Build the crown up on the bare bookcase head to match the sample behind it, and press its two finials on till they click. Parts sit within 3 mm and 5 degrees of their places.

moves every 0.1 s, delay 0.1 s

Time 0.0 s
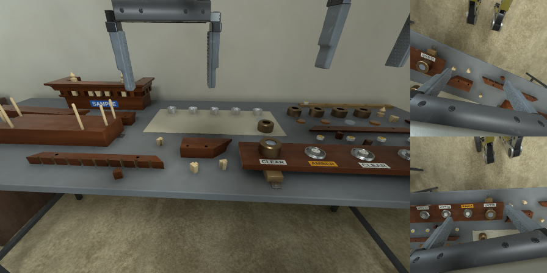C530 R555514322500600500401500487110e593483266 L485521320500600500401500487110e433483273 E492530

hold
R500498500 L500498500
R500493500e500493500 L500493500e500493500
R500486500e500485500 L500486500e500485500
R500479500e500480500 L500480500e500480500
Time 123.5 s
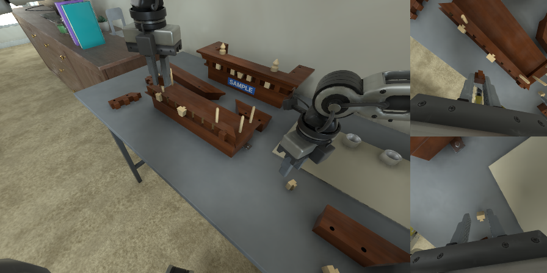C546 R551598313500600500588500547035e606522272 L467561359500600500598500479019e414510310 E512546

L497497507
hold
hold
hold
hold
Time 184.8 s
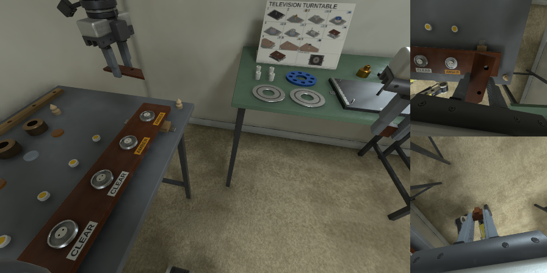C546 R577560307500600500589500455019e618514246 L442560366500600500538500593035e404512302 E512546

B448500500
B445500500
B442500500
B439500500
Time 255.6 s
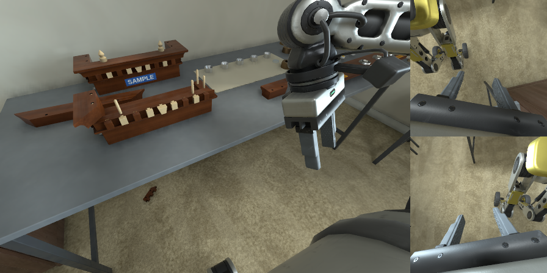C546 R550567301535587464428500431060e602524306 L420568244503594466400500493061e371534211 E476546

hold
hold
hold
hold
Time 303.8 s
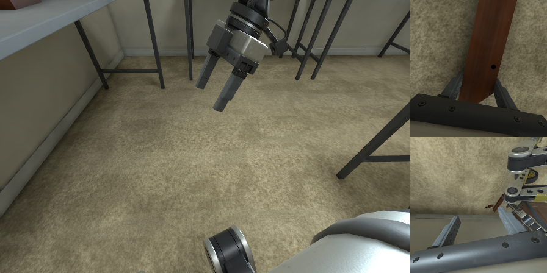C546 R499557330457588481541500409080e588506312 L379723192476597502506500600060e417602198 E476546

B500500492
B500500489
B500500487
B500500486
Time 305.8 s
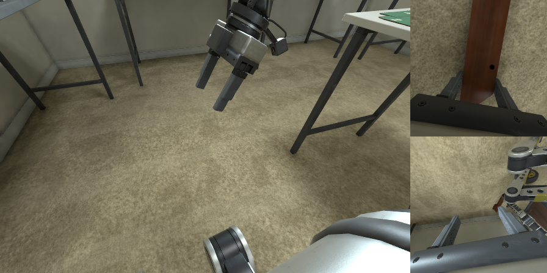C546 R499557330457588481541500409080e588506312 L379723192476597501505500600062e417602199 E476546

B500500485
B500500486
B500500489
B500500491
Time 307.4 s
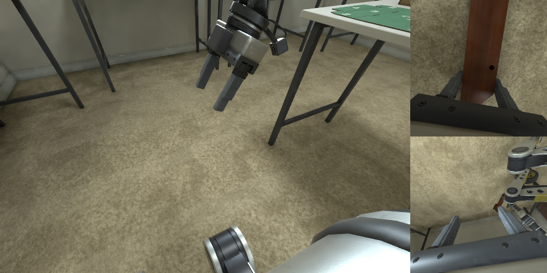C546 R499557331457588481541500409080e589506312 L379723192476597501505500600062e418603199 E476546

L499499502 B500500433
R501500500 B500500432
B500500435
R500500500 B500500442
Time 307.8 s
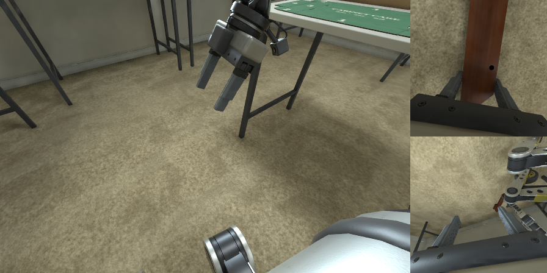C546 R499557331457588481541500409080e589506311 L379723192476597501504500600063e417602199 E476546

L500500501 B500500453
B500500467
R499500500 L500500500 B500500483
hold
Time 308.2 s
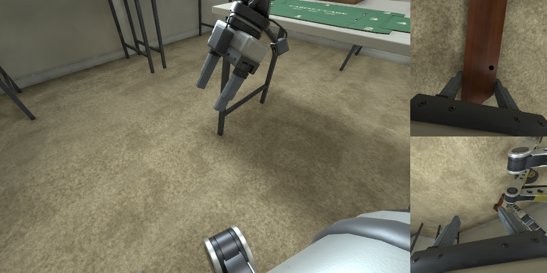C546 R499557331457588481541500409080e589506312 L379723192476597500504501600063e417603200 E476546

R499500500 L500500500
hold
hold
hold
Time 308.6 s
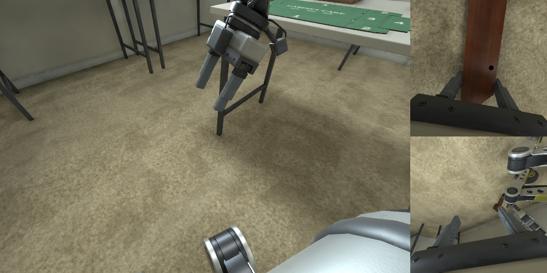C546 R499557331457588481541500409080e588506312 L379723192476597501505500600063e418603200 E476546

L500500500500500500500
B500500494
B500500484
B500500473
B500500462
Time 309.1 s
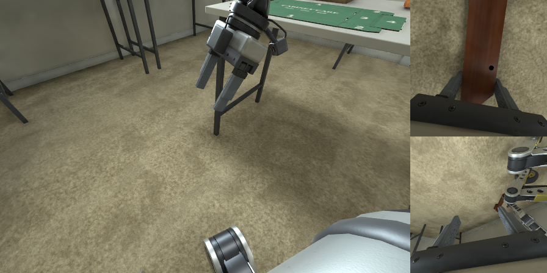C546 R499557331457588481541500409080e588506312 L379723191476597500503501600063e418603200 E476546

R501500500 L499500504 B500500452
B500500444
L499500502 B500500437
B500500431
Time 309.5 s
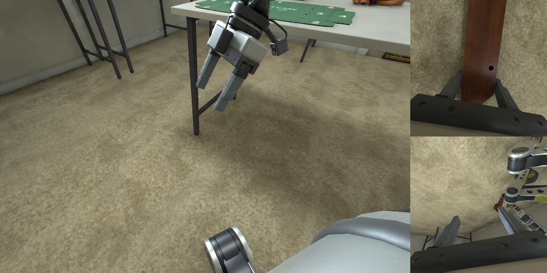C546 R499557331457588481541500409080e589506311 L379723192476597501504500600063e418603201 E476546

L500500502 B500500427
B500500424
R501500500 L500500501500502500500 B500500423
B500500424
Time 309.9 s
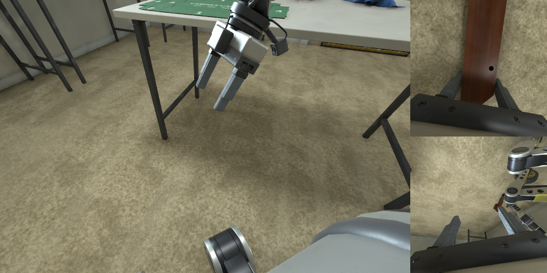C546 R499557331457588481541500409080e589506311 L379723192476597501505500600063e418603201 E476546

B500500426
B500500430
B500500435
R499500500 B500500442
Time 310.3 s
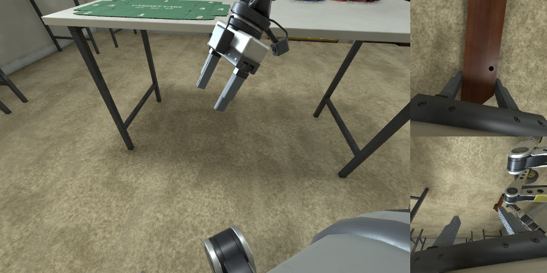C546 R499557331457588481541500409080e589506311 L379723192476597501505501600063e418603201 E476546

L499499500 B500500451
B500500460
B500500470
L500500501 B500500481
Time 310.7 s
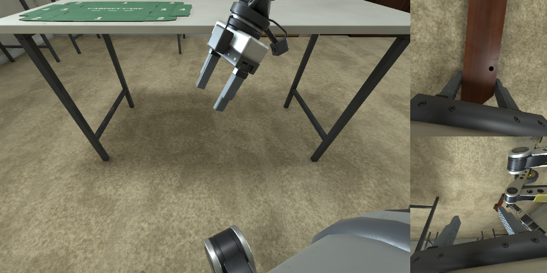C546 R499557331457588481541500409080e589506312 L379723192476597501504500600063e418603201 E476546

R499500500 B500500492
L500500500
hold
hold
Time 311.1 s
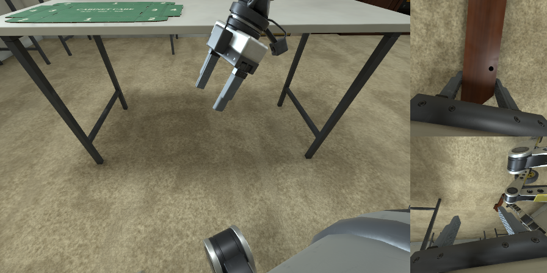C546 R499557331457588481541500409080e588506312 L379723192476597501505500600063e418603201 E476546

hold
L500500500500500500500 B500500501
B500500508
B500500522
R499500500 B500500538
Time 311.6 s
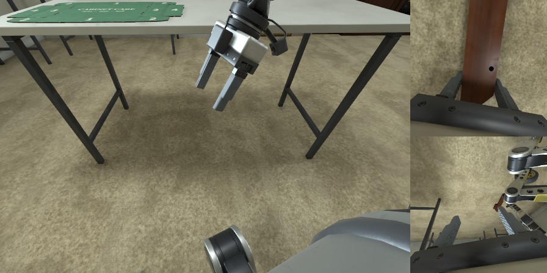C546 R499557331457588481541500409080e587506313 L379723192476597501504501600062e418603200 E476546

L501500499500500500490 B500500552
L500500496500499500490 B500500561
L499499496500499500490 B500500566
L499500498500498501490 B500500566
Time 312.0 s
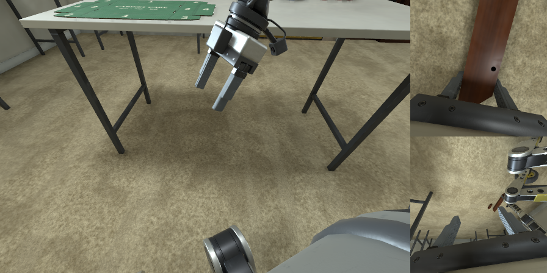C546 R499557331457588481541500409080e586506314 L379723192477597501506500600060e419603198 E476546

B500500561
R500500500 L500500500500499500500 B500500551
L499500499 B500500538
L499500501 B500500522
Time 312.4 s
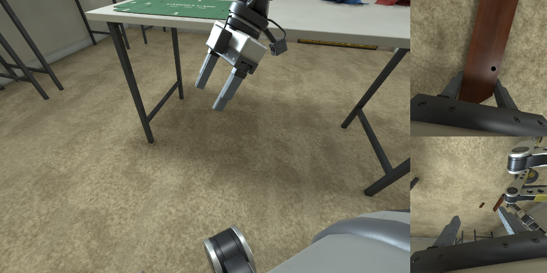C546 R499557331457588481541500409080e587506313 L379723191476597501505500600060e418603199 E476546

R501500500
L500500500
hold
L499500500
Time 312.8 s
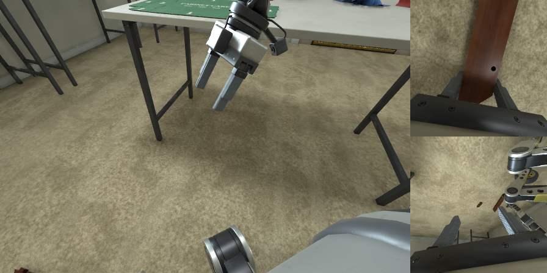C546 R499557331457588481541500409080e588506312 L379723192476597501505500600060e418603201 E476546

hold
hold
L501500501e495496490
L505500500500501500500
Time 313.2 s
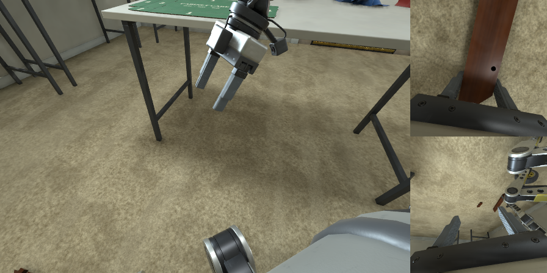C546 R499557331457588481541500409080e588506312 L379723192476597501504500600060e417603200 E476546

L512499497500502500500
L517499497500502500500
L521499496500503500500
L523498496501503500500
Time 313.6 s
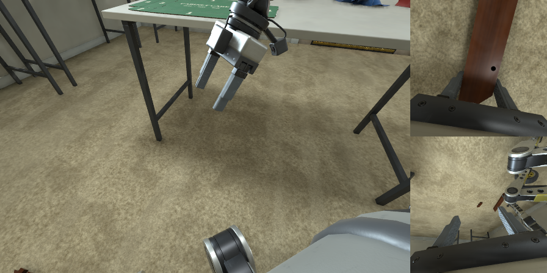C546 R499557331457588481541500409080e588506312 L384723191477597501507501600060e414599191 E476546

L523498497501503501500
L522498497500503501500
L522499497500504501500
L521499496500506501500
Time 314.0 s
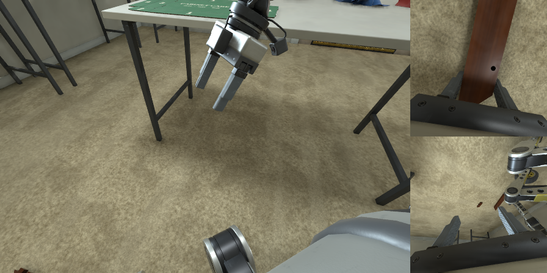C546 R499557331457588481541500409080e588506312 L394723189477597502511500599060e416597185 E476546

L518499497500508500500
L514499496500510500500
L510499496500512500500
L509499496500514500500
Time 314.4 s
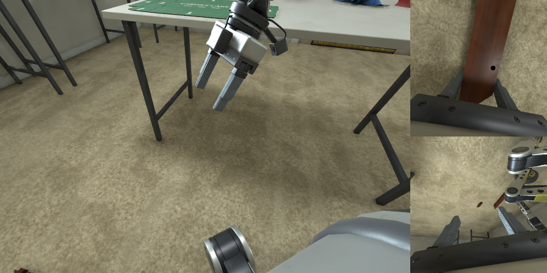C546 R499557331457588481541500409080e588506312 L402722188477597505523500597060e419597181 E476546

L508499496500516500500
L509499496501516500500
L508499496500515500500
L507500496500516500500
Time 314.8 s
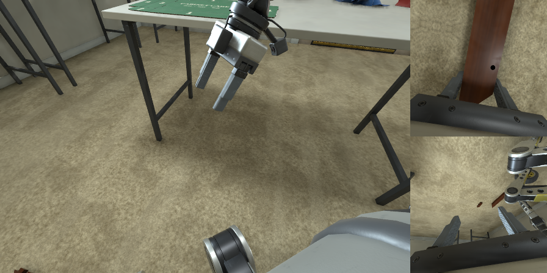C546 R499557331457588481541500409080e588506312 L405722186479597511544500590061e422597178 E476546

L506500497500516500500
L506500498500516500500
L503499499500516501500
L502499500500516500500
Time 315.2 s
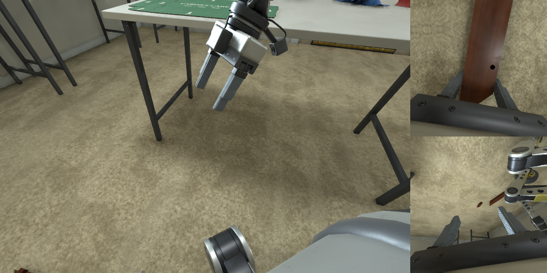C546 R499557331457588481541500409080e588506312 L408722184482597515563500578061e421597178 E476546

L501500499500515500500
L500500500500515500500
L501500501500516500500
L502499500500516500500
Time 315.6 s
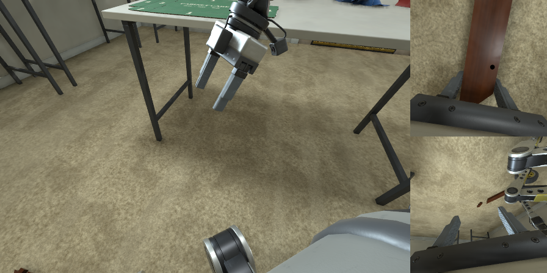C546 R499557331457588481541500409080e588506312 L408722184485597519578500562061e419597180 E476546

L502499500500516500500
L501500500500515500500
L501500501501514500500
L501499500500513500500
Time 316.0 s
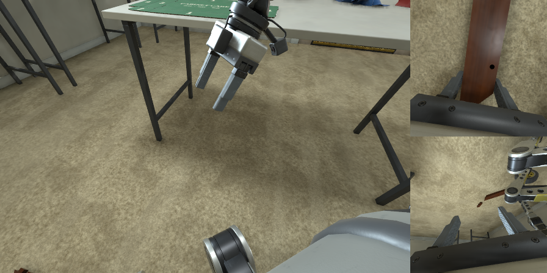C546 R499557331457588481541500409080e588506312 L409722184490597522590500544062e418598183 E476546

L501499499500510500500
L500500500500506500500
hold
hold
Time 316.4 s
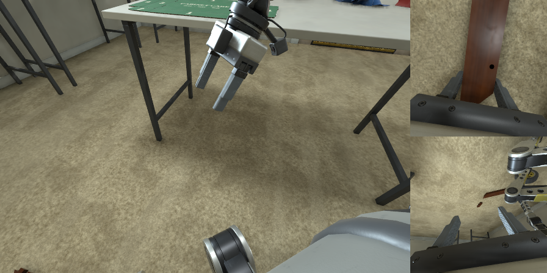C546 R499557331457588481541500409080e588506312 L409722184492597522594500533062e418598183 E476546

hold
hold
L500500499500500500521
hold
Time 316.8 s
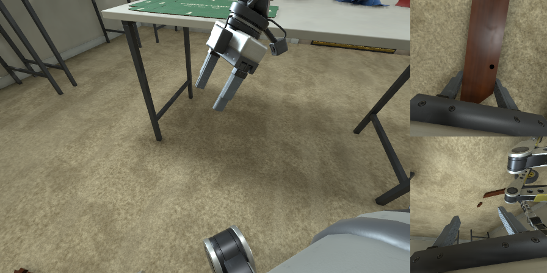C546 R499557331457588481541500409080e588506312 L409722184492597523594500533079e418598183 E476546

L500500500
hold
L499500502
L498500505
L496500509498500499500
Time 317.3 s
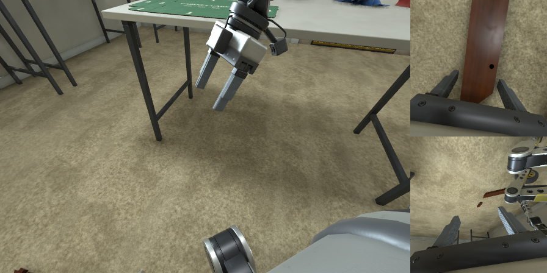C546 R499557331457588481541500409080e588506312 L409722185492597523594500533083e417598183 E476546

L493500515497499499500
L490500520496498499500
L490501524496498498500
L489501525495499498500
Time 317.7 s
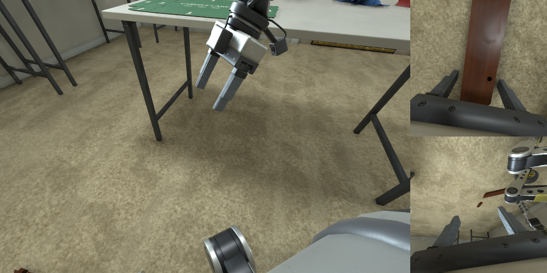C546 R499557331457588481541500409080e588506312 L405722192493598518594500535083e413596186 E476546

L489500526495498498500
L488500525495498498500
L488500525495498498500
L489501525495498498500
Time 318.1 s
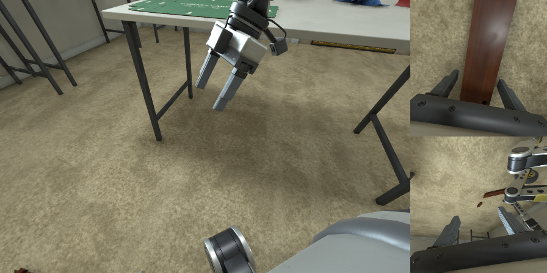C546 R499557331457588481541500409080e588506312 L400723203496599510593500537083e410597190 E476546

L490501526495498498500
L490500524496499498500
L490500521496499499500
L492501517497499499500
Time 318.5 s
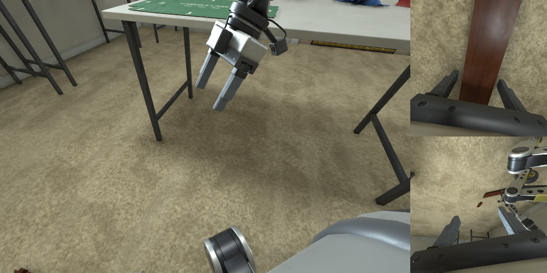C546 R499557331457588481541500409080e588506312 L396723214499600503592500539083e409598199 E476546

L495501512498499499500
L497500506
hold
hold
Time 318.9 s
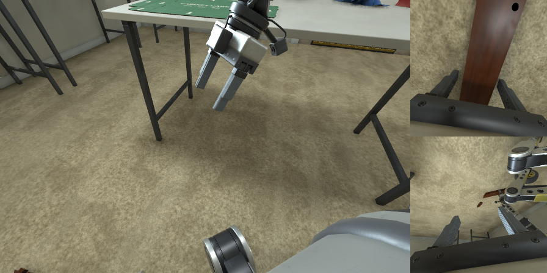C546 R499557331457588481541500409080e588506312 L394723219500600500592500540083e410599203 E476546

hold
hold
L500501500499500500460
L500501500499500500460
L500500501500500500460
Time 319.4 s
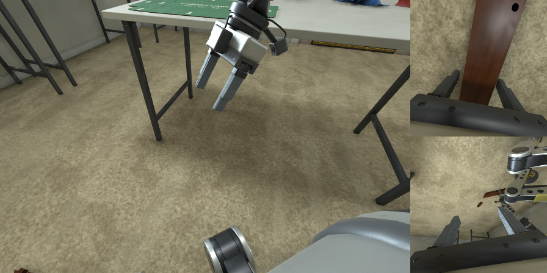C546 R499557331457588481541500409080e588506312 L394723219500600500592500540060e410600203 E476546

L500500500500500500490
L500500500500500500490
L500500500500500500490
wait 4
R500499500 L500499500
R500497500e500496500 L500497500e501497499
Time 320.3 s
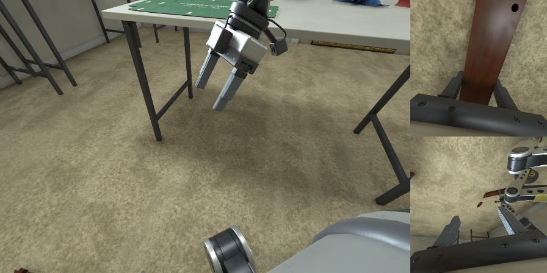C546 R499557331457588481541500409080e588506312 L394723219500600500592500540060e410600203 E476546

R500493500e500492500 L499492499e501493499
R500489500e500489500 L500488500e500488500
R500486500e500485500 L499484500e500484500
R500482500e500482500 L499480501e498480498
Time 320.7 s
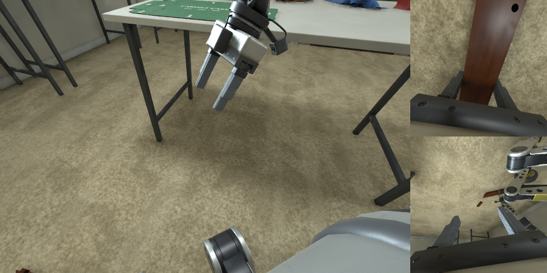C546 R499556331457588481541500409080e588505312 L394723219500600500592500540060e410599203 E476546

R500479500e500480500 L500477499e495477495
R500476500e500479500 L500474499e491474493
R500475500e500479500 L500474500e492474494
R500477500e500479500 L499476501e496477497
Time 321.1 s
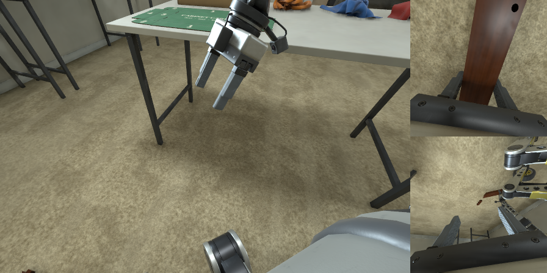C546 R499555331457588481541500409080e588504312 L394722218500600500592500540060e407597201 E476546

R501480500e500479500 L500479500e500479499
R501481500e500479500 L500480500e500480500
R500480500e500480500 L501480500e499479500
R500480500e500480500 L500479501e498479499
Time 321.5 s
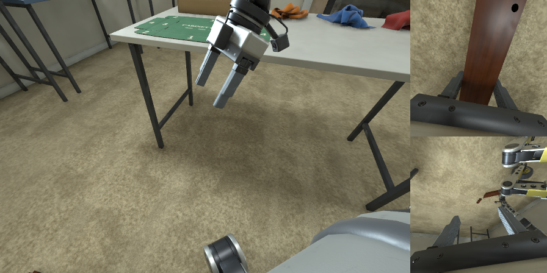C546 R499555331457588481541500409080e588504311 L394721218500600500592500540060e407597201 E476546

R500481500e500481500 L499479500e499479499
R500482500e500481501 L499480500e501480500
R500480500e500480500 L500479500e500479500
R500480500e500479500 L500479500e500479500
